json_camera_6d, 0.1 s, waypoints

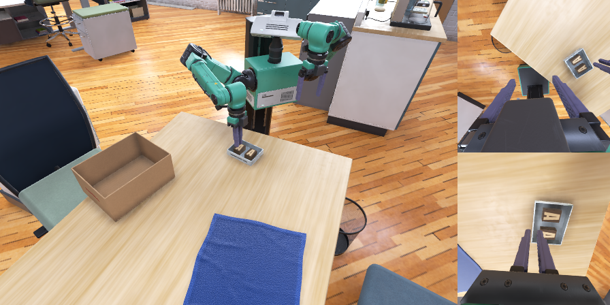R 40 -41 1120, 6 77 63, 60 -54 60, 13. L 311 -225 1049, 0 74 67, -94 23 -25, 80. Camera 1551, 0 -75 -67
{"right": {"position": [0.040, -0.041, 1.120], "rotation": [-0.800, -0.336, 0.497, 0.597, -0.535, 0.598], "gripper": 0.013}, "left": {"position": [0.311, -0.225, 1.049], "rotation": [0.336, 0.628, -0.702, -0.942, 0.226, -0.248], "gripper": 0.080}}

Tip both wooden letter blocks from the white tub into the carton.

{"right": {"position": [0.040, -0.011, 1.147], "rotation": [-0.800, -0.336, 0.497, 0.597, -0.535, 0.598], "gripper": 0.013}, "left": {"position": [0.311, -0.225, 1.048], "rotation": [0.336, 0.627, -0.703, -0.942, 0.226, -0.248], "gripper": 0.080}}
